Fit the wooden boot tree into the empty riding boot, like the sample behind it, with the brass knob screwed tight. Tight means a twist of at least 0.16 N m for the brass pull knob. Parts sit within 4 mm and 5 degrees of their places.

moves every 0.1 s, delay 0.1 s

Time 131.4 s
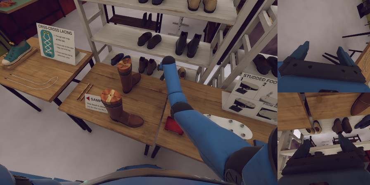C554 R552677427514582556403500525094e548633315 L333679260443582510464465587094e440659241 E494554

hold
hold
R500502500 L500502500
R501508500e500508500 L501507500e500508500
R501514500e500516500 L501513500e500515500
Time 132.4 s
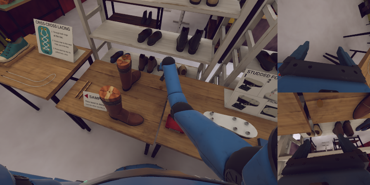C554 R552679427514582556403500525094e549634315 L334681260444582510464465587094e441660241 E494554

R501519500e500520500 L500519500e500520500
R500520500e500520500 L500520500e500520500
R500519500e500520500 L500519500e500520500
R500519500e500520500 L500519500e500520500
R500520500e500520500 L500519499e500520500
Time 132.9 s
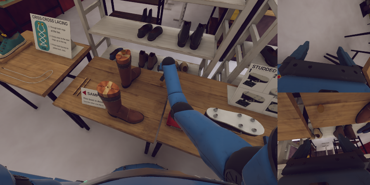C554 R552679427514582556403500525094e549634315 L333681260443582510464465587094e441660241 E494554

R500520500e500520500 L500520499e500520500
R500519500e500520500 L500519500e500520500
R500519499e500520500 L500520500e500520500
R500518499e500520500 L500519500e500520500
R500519500e500520500 L500519500e500520500
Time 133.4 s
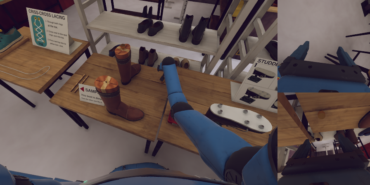C554 R552679427514582556403500525094e548634315 L333681260443582510464465587094e441660241 E494554

R500519500e500520500 L500519500e500520500
R500518500e500520500 L500518500e499520500
R500514500e500520500 L500514500e498520500
R500509500e500514500 L500508500e498515500
L500503500
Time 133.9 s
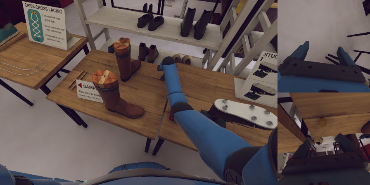C554 R552677427514582556403500525094e548633315 L333679260443582510464465587094e440660241 E494554

hold
hold
hold
R500502500500500500462
R499512500
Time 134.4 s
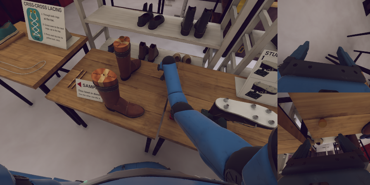C554 R552677427514582556403500524094e548633315 L333679260443582510464465587094e440659241 E494554

R497522500
R497525501500499500500
R499523501
R500521500
R500519499
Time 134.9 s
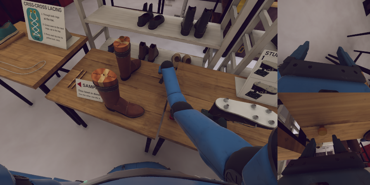C554 R551689428514582556403500524056e548632316 L333679260443582510464465587094e440659241 E494554

R500516499
R500514500
R500508500
R500503500
hold
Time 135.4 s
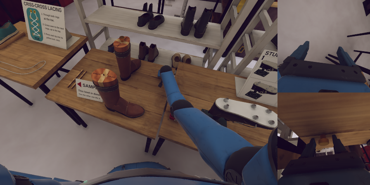C554 R551696428514582556403500524056e548630317 L333679260443582510464465587094e440659241 E494554

hold
hold
hold
R500500500500500500492
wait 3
R500500499500500500492
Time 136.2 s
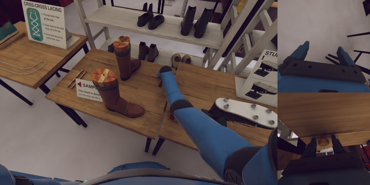C554 R551696428514582556403500524048e548630317 L333679260443582510464465587094e440659241 E494554

hold
R500500500500500500492
hold
R500499500500500500492
hold
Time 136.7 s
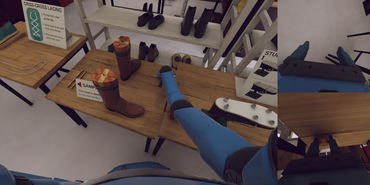C554 R551696428514582556403500524031e548630317 L333679260443582510464465587094e440659241 E494554

R500500500500500500492
hold
R500492500500500500492
R500479500
R496471498500497500500
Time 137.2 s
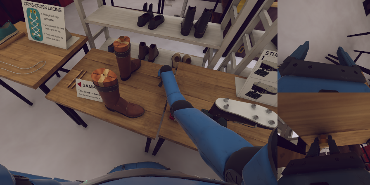C554 R551692427514582556403500524031e548632316 L333679260443582510464465587094e440659241 E494554

R489472494500490500500
R481479490500485500500
R476486487500483500500
R473491485500482500500
R472493484500482500500
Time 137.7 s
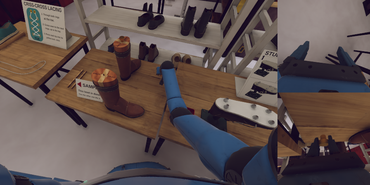C554 R540682422498582557400500497031e548638309 L333679260443582510464465587094e440659241 E494554

R472494483500482500500
R472495483500482500500
R472496483500481501500
R472497482500481501500
R472497481500482500500
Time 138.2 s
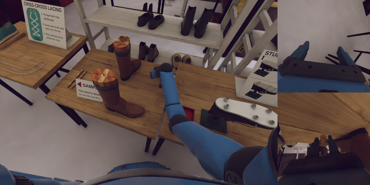C554 R523679411477582552409500459031e546643302 L333679260443582510464465587094e440659241 E494554

R471497481500482500500
R471498481500482500500
R472499482500483500500
R479499486499487500500
R490499493
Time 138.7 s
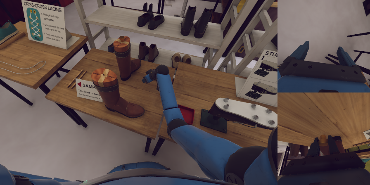C554 R510678403463582544424500436031e544645299 L333679260443582510464465587094e440659241 E494554

R498500498500499501500
R501500500
R501499500500500500500
R500498500 L500499499
R500496500e500496500 L500496499e500496500
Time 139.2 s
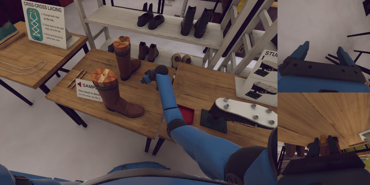C554 R509678402463582543424500435031e544645299 L333679260443582510464465587094e440659241 E494554

R500491500e500491500 L500491500e500491500
R500486500e500487500 L500487500e500486500
R500483499e500483500 L500483500e500483500
R500479499e500480500 L500479500e500480500
R500476500e500479500 L500476500e499479500
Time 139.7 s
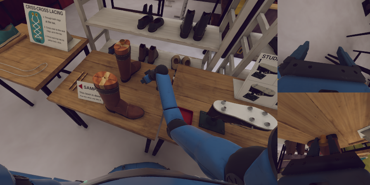C554 R509678402463582543424500435031e544645299 L333678260443582510464465587094e440659241 E494554

R500474500e500479501 L500474500e498480500
R501476500e500480501 L500477500e499480500
R501479500e500480500 L500480499e500480500
R500480500e500480500 L501480499e501480500
R500479500e500480500 L500479500e500480500
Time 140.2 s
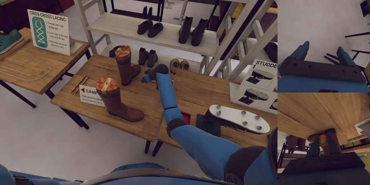C554 R509677402463582543424500435031e544646300 L333677260443582510464465587094e440660241 E494554

R500480500e500480500 L500481500e500480500
R500480499e500480500 L500480500e500480500
R500480499e500480499 L500480500e501480500
R500479500e500480500 L500479500e500480500
R500479500e500480500 L500480499e500480500
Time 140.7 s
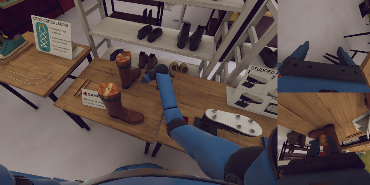C554 R509677402463582543424500435031e544645300 L333677260443582510464465587094e439659241 E494554

R500479500e500480500 L500479500e500480500
R500480500e500480500 L500480500e500480500
R500481500e500480500 L500481500e501480500
R500479499e500480499 L500480499e501480500
R500478499e500480500 L500479499e500480500
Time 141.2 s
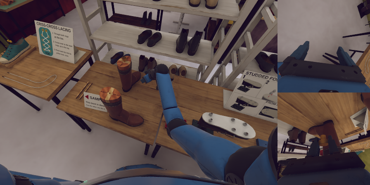C554 R509677402463582543424500435031e544645299 L333677260443582510464465587094e440659241 E494554

R500479500e500480500 L500479500e500480500
R500479500e500480500 L500480500e500480500
R500480500e500480500 L500481500e500480500
R500480500e500480500 L500480500e500480500
R500480500e500480500 L500480500e500480500
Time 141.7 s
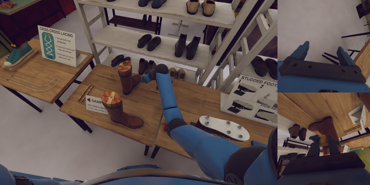C554 R509677402463582543424500435031e544645300 L333677260443582510464465587094e439659241 E494554

R500479499e500480500 L500480500e500480500
R501480499e500480499 L501480499e501480500
R501481500e500480499 L501481499e501480500
R500482500e500480499 L500483500e501480500
R500485500e500481499 L500486500e502481500
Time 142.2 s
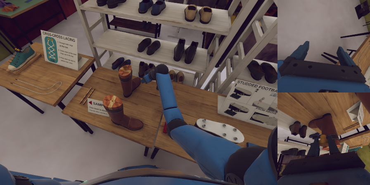C554 R509677402463582543424500435031e544645300 L333678260444582510464465587094e440659241 E494554

R500491499e500487499 L500490500e501487500
R500495499e500495499 Le500494500
R500498500 L500499500
hold
hold
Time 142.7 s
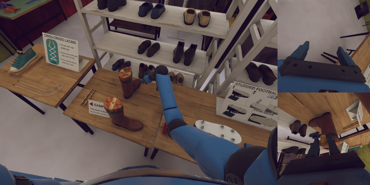C554 R509679402463582543424500435031e544645299 L333679260443582510464465587094e440659241 E494554

hold
R488498490500495500500
R475497480500489500500
R467496475500485500500
R463496472500483500500
R462496470500482500500
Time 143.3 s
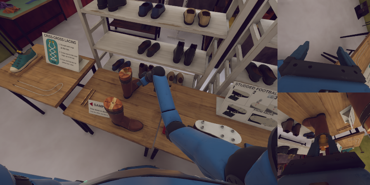C554 R498677394456582536437500422031e541646296 L333679260443582510464465587094e440659241 E494554

R463496470500482500500
R463496471500482501500
R463497471500482501500
R462496470500483500500
R462496470500483500500
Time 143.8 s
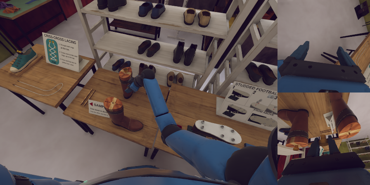C554 R477676377446582519467500406031e535647293 L333679260443582510464465587094e440659241 E494554

R463496471500482500500
R465496471500483500500
R469496474500485501500
R475497479499487501500
R485498487499492500500
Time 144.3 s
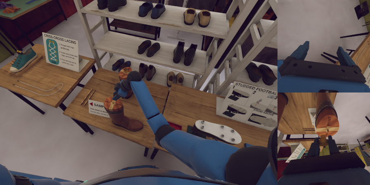C554 R458674362443582502497500400031e529645293 L334679260443582510464465587094e440659241 E494554

R494499495
hold
R501499500
hold
hold
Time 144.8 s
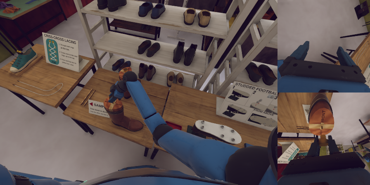C554 R455674360443582499502500400031e528645293 L333679260443582510464465587094e440659241 E494554

R500505500
R499510500
R499511500
R500510500
R500510500
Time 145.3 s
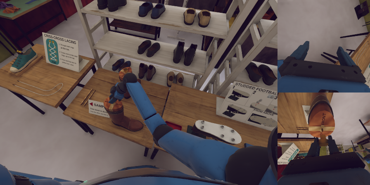C554 R455679360443582499502500400031e528645292 L333679260443582510464465587094e440659241 E494554

R500508500
R500507500
R500506500
R500504500
hold
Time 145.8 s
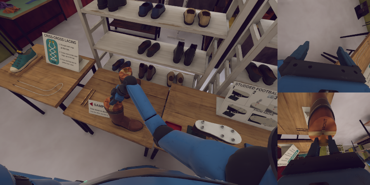C554 R455683360443582499502500400031e528646292 L333679260443582510464465587094e440659241 E494554

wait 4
R501499500
hold
hold
R501501500501507500500
R501502501501514500500
R500502501500522500500
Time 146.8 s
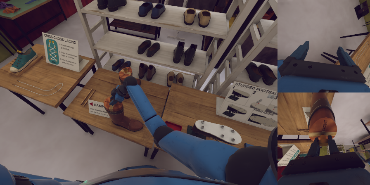C554 R455684360443582504494501400031e529647289 L333679260443582510464465587094e440659241 E494554

R501500501500529500500
R502500501500532500500
R502500502500532500500
R502500501500532500500
R502500501500532500500
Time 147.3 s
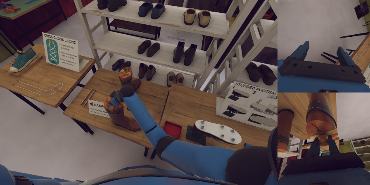C554 R456684361453582533442500418031e530652279 L333679260443582510464465587094e440659241 E494554

R502500501500533500500
R502500501500533501500
R502500501500532501500
R503500500500532500500
R503500500500532500500
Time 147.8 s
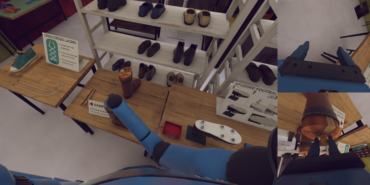C554 R457684362481582555405500467031e524651277 L333679260443582510464465587094e440659241 E494554

R503500500499532501500
R502500499499532501500
R502500499500532500500
R502500499500532500500
R502500499500532501500
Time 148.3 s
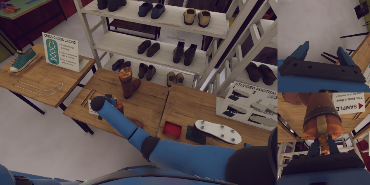C554 R458684362516581556404500528031e510642283 L333679260443582510464465587094e440659241 E494554

R502500498500532501500
R501500498500532501500
R501500498500532501500
R501500498500529501500
R501500499500517501500
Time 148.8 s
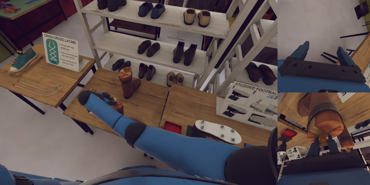C554 R459684361545582536438500578031e495624294 L333679260443582510464465587094e440659241 E494554

hold
hold
hold
R500500500500500500511
hold
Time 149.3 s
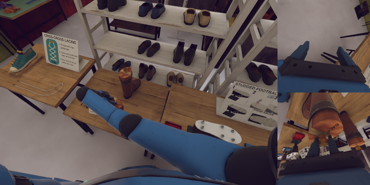C554 R459684361548582531446500584031e493622295 L333679260443582510464465587094e440659241 E494554

hold
hold
hold
hold
R500499500495492498500
